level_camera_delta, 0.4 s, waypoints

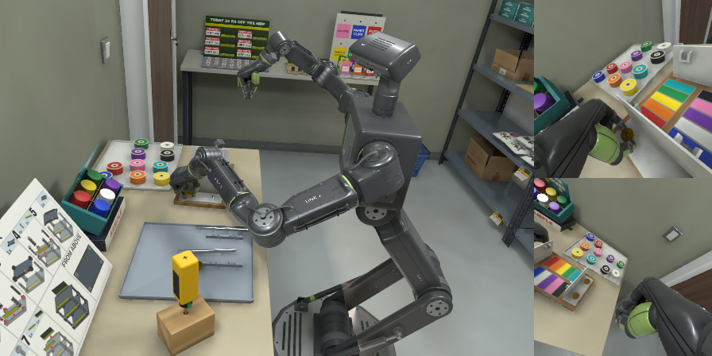R -26 531 1511, 1 100 -1, -100 1 7, 0, tips 14 38 124, 19 49 125, 7 44 69, -10 41 61, -21 40 55. L -191 762 1181, 8 97 22, 93 1 -37, 10, tips 20 -28 124, 15 -63 125, 7 -45 62, -10 -43 56, -22 -42 51. Base. Camera 1652, 5 50 86, 100 -9 0

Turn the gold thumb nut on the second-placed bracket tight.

R500500500t501504499i500502500m500500500r500500500l500500500 L500490494500501499512t499511500i500489500m500500502r500501502l500501501 B500500500
